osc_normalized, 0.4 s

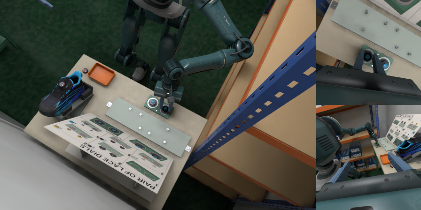R 325 -237 247, 6 97 -22, 100 -6 2, 110. L 461 344 53, 39 11 -92, 26 -97 0, 25. Base. Camera 778 473 1015, -30 -16 -94, -50 87 1

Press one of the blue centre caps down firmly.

[0.000, 0.000, 0.000, 0.000, 0.000, 0.000, -1.00, 0.008, 0.000, 0.004, 0.000, 0.000, 0.000, 0.54, 0.000, 0.000, 0.000]
